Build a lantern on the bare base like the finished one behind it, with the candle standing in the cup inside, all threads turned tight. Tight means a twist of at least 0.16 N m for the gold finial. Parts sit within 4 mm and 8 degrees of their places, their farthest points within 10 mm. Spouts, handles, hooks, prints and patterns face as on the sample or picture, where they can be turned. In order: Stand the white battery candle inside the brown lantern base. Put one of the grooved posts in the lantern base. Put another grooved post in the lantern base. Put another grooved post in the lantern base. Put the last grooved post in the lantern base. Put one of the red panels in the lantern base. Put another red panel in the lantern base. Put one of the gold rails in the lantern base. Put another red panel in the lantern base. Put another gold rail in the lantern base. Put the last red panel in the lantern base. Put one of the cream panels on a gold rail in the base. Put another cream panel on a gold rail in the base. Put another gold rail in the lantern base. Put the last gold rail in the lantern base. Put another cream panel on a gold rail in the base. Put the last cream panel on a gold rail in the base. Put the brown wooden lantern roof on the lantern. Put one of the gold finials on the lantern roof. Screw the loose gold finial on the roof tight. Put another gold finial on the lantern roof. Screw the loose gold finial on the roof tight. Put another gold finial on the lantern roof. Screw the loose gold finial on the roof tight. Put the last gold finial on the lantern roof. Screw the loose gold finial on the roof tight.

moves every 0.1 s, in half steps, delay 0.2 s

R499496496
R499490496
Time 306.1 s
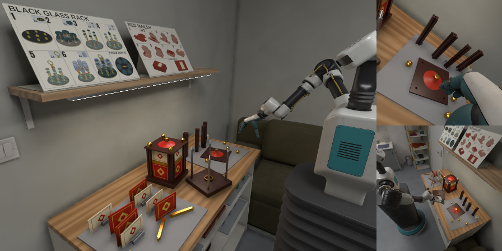C519 R595618555500600500423500563096t515488623i521606624m504606625r487607622l472604602e678521528

R499476498e506484500
R499460498e504466499
R499446496e504454499
R501452496e502458501
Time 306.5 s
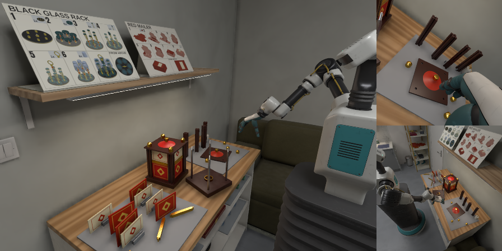C519 R594614555500600500423500563096t515488623i521606624m504606625r487607622l472604602e678518527

R501466496e499466504
R499482498
hold
hold
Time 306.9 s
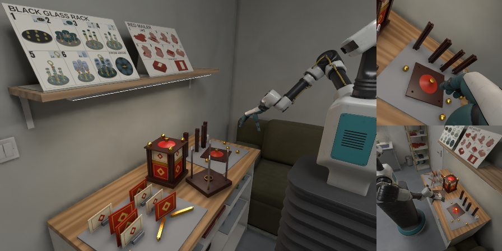C519 R595606554500600500423500563096t515488623i521606624m504606625r487607622l472604602e678510527

hold
hold
hold
hold
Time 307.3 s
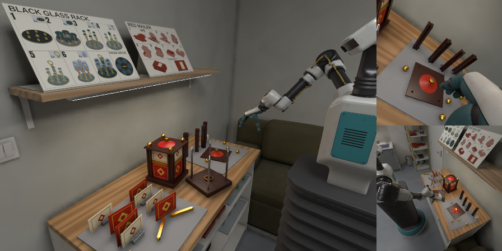C519 R595607555500600500423500563096t515488623i521606624m504606625r487607622l472604602e678510527

Ri501500500r500492501l500499501
Ri502500500m501500500r500462496l502480507
Rm502500500r502437471l505448498
Rm502500500r502448450l507438471
Ri501500500r502475452l505460452
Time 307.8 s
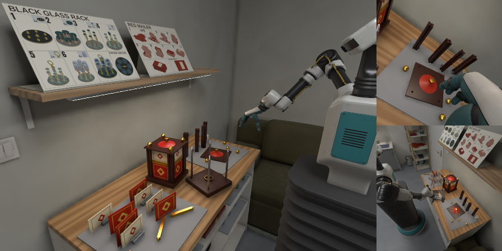C519 R595607555500600500423500563096t515488623i523605624m505606625r488565615l474579609e678510527

Rr501496474l502488464
Rl500501483
hold
R500496500r500500499
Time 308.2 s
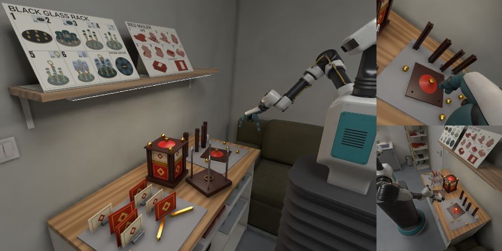C519 R595607555500600500423500563096t515488623i524605624m506606625r490540568l478539563e678510527

R500490508504502501500l500500499
R503476526509504504500
R506460546514508507500
R512446569519512509500
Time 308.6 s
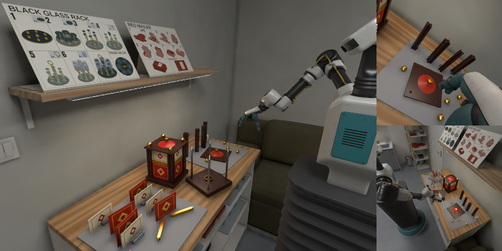C519 R595606557499600503423498564096t515488623i524605624m506606625r490540567l478539560e679511527

R523434587523516510500
R535420600526518512500
R548410611528524511500
R565404617530528511500
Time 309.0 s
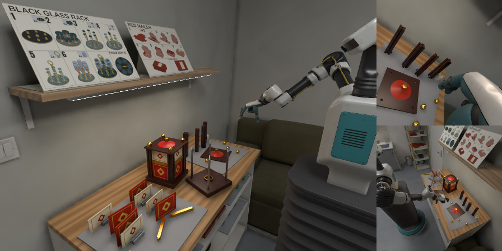C519 R599593575493598518431483570096t515488623i524605624m506606625r490540567l478539560e689514527

R585402622530534511500
R602408618525536510500
R617422612521540509500
R631438602516542506500
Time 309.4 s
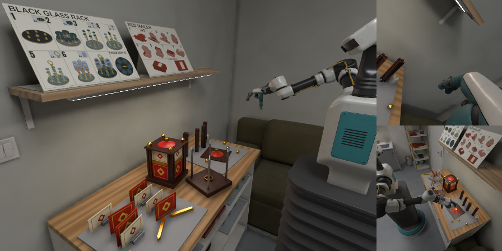C519 R615575599492593537449464578096t515488623i524605624m506606625r490540567l478539560e703524525

R635458586508542506500
R633480572501540504500
R623506558493538504500
R611528543486534504500
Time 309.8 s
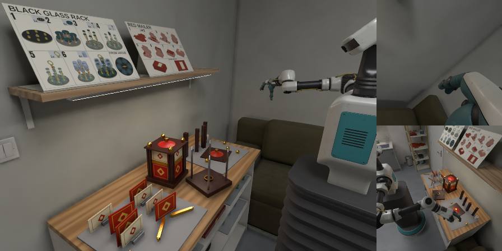C519 R642566618499590544474458587096t515488623i524605624m506606625r490540567l478539560e713542524

R593546529480530503500
R568560515476522502500e479588506
R549564505474518503500e468588511
R526568495472510505500
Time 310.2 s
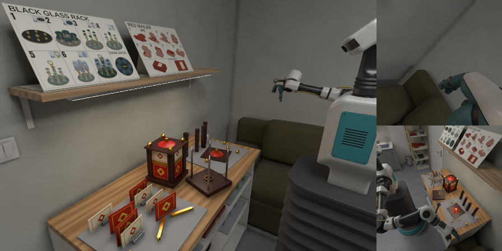C519 R662575624505595532494469595096t515488623i524605624m506606625r490540567l478539560e712559525

R510566491472506503500
R498560486474502503500
R488552485476500502500
R483542484480498503500
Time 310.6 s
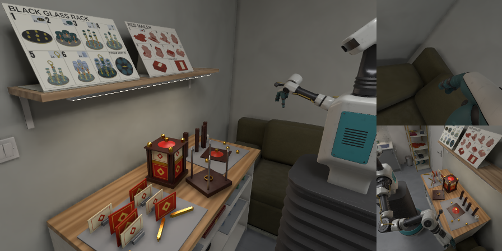C519 R665589623502599513499487599096t515488623i524605624m506606625r490540567l478539560e703573527

R482530486484496502500
R487520489490496501500
R492508492494498502500
hold
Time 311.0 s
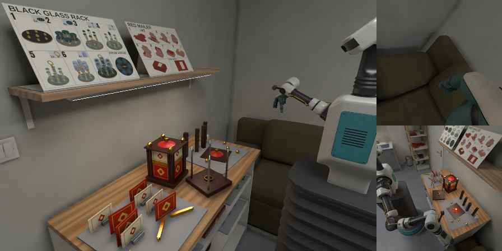C519 R662596620500600501497499600096t515488623i524605624m506606625r490540567l478539560e697579528

hold
R501498496
hold
R499496496500498500500t500506501i500491501m500493500
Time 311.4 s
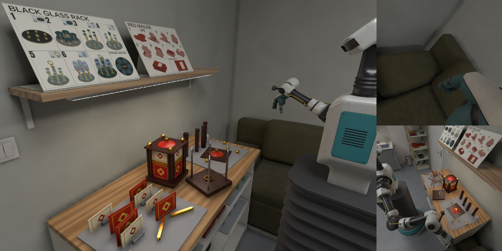C519 R661597620500600500497500600096t515488623i524605624m506606625r490540567l478539560e696579528

R499490496500488500500t500512501i500485501m500488500
R499484496500476500500t500514501i500487500m500488500
R499480496500468500500t500513500i500489500m500488500
R499478496500464500500t500512500i500495500m500488500
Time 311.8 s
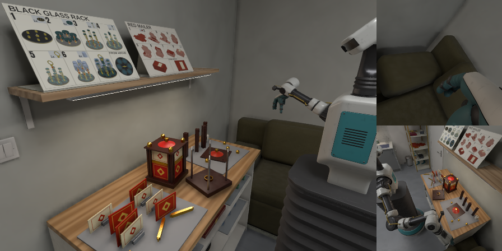C519 R661596620500600500489500599079t515499624i524591625m506595625r490540567l478539560e699577528

R499478496500460500500t500506500i500494500m500494500
R498478494502460499500t500505500i500496500m500495500
R498480492500460500500t500505500m500498500r500500499l501500499
R498480492500460500500t501514499i500494500m500493499r500500497l501500497
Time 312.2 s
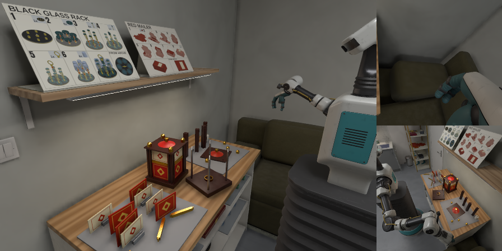C519 R661592620500600500464500593060t515509624i524584625m506585625r490540567l478539560e702572528

R495480491501460502500t500504500i500497500m500497500r500500499l500500499
R493482489501460502500t500496500i500501500m501500500r500500501l500500501
R493484488500462500500m500502500
R492488486500462500500i500502500
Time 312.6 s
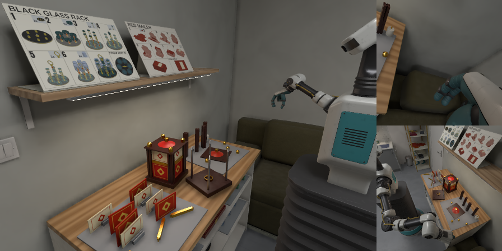C519 R661589619500600500440500580049t515516624i524580625m506581625r490540565l479539559e701569529

R491490484500460500500
R491494482500460500500
R489498480500460500500
R491502482500460500500
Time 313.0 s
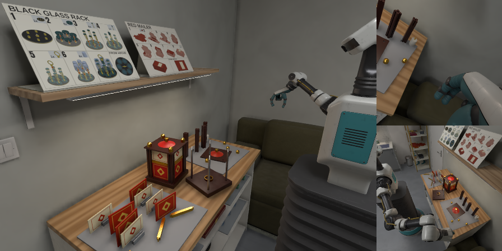C519 R659588617500600500421500561056t515511624i524582625m506582625r490540566l479539560e696569531

R491504484500460500500
R491506484500462500500
R491508484500462500500
R492508486500462500500
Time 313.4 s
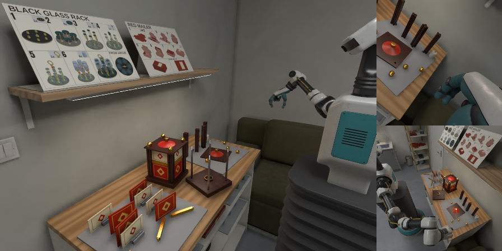C519 R657589614500600500407500537056t515511624i524582625m506582625r490540566l479539560e690569534

R494508487500466500500
R495506489500470500500
R497504490
R498498492501494498500
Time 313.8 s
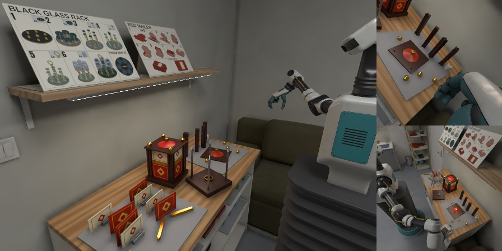C519 R656591613499600500401499514056t515511624i524582625m506582625r490540566l479539560e681566536

hold
R502496493500500500500
hold
hold
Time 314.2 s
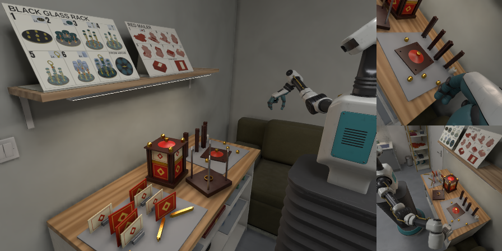C519 R656591613500600500401500511056t515511624i524582625m506582625r490540566l479539560e679566537

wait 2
R500494492
R499494490
R501492487
hold
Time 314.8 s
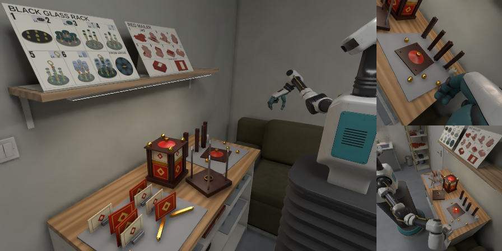C519 R656591612500600500401500511056t515511624i524582625m506582625r490540566l479539560e680566537

R499496490
hold
hold
hold
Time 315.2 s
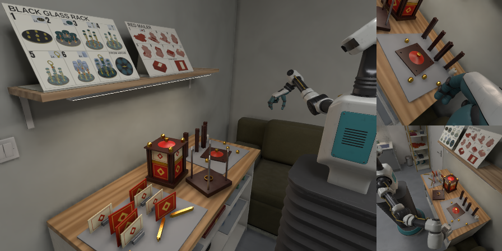C519 R656591611500600500401500511056t515511624i524582625m506582625r490540566l479539560e681567536

B501497504
B502489512
B503480522
B505471532
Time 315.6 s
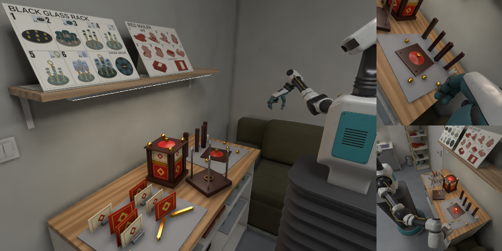C519 R653590612500600500400500510056t515511624i524582625m506582625r490540566l479539560e681567539

B508464540
B509458546
B509456550
B510455552
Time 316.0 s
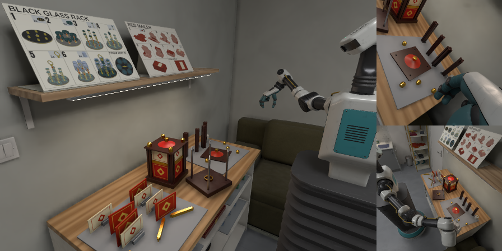C519 R639591627500600500400500498056t515511624i524582625m506582625r490540566l479539560e673566556

B510456550
B509459546
B507465540
B506472533
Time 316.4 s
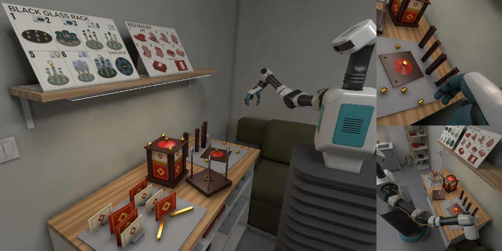C519 R615591643500600500401500483056t515511624i524582625m506582625r490540566l479539560e661567577

B504480523
B502489513
hold
hold
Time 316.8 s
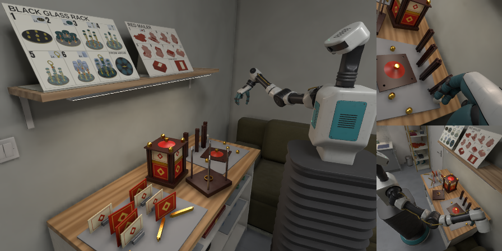C519 R603591649500600499403500476056t515511624i524582625m506582625r490540566l479539560e654567587

hold
hold
hold
hold
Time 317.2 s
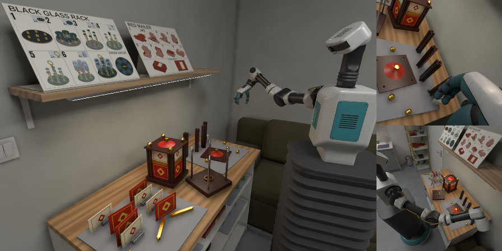C519 R603591647500600500403500476056t515511624i524582625m506582625r490540566l479539560e654567586

hold
hold
hold
hold
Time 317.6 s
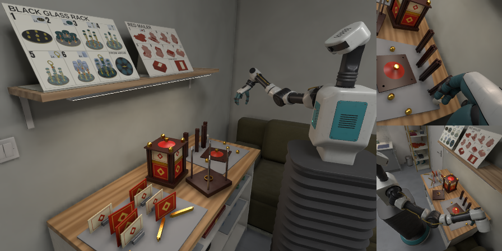C519 R603591648500600500403500476056t515511624i524582625m506582625r490540566l479539560e654567587

R503496495
R501502496500502500500t500501500
R498512494500504500500
R498528492500510500500
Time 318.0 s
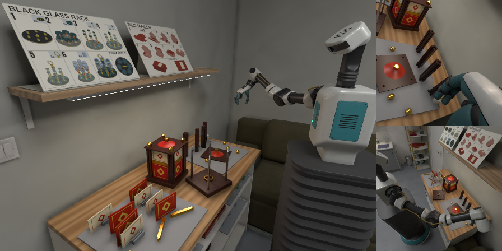C519 R603591648500600500403500476056t515511624i524582625m506582625r490540566l479539560e654567586

R496548493500516500500
R494572493500522500500
R490592492501528502500
R490594492501530502500
